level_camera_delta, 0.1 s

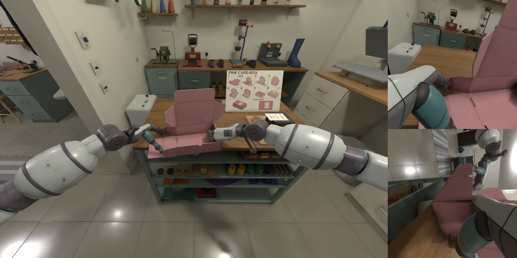R 132 516 566, -14 64 76, -99 -4 -15, 3, tips 19 50 150, 30 73 155, 6 75 152. L -179 505 507, 65 75 9, 15 -1 -99, 119, tips 21 14 152, 28 -137 150, 6 -130 155. Base. Head 0 40. Camera 1363, 0 64 77, 100 0 0

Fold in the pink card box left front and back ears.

R502516503505499500497t507526489i499476490m500494497 L517507501498502501500t500505497i503501499m500494497
